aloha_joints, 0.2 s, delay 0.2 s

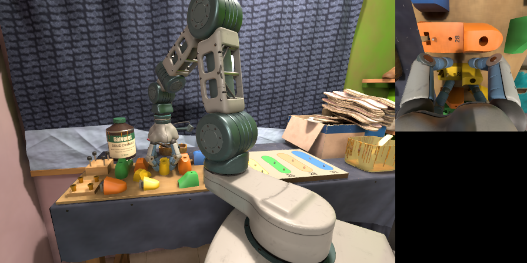R joints 20 -4 3 131 0 46 -101, 489 -128 34, 0 0 -100, 7 100 0, 53, tips 0 -37 156, 35 0 156, 0 35 156, -37 0 157. Torso joints 446. Base. Camera 55 339 324, 51 -82 -25, -85 -53 1
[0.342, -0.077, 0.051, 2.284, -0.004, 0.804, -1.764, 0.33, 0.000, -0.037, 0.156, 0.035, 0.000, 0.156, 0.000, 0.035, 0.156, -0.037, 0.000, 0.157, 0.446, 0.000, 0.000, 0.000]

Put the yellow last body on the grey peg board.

[0.345, -0.080, -0.047, 2.218, -0.005, 0.968, -1.763, 0.24, 0.000, -0.025, 0.152, 0.019, 0.000, 0.150, 0.000, 0.017, 0.150, -0.017, 0.000, 0.149, 0.446, 0.000, 0.000, 0.000]
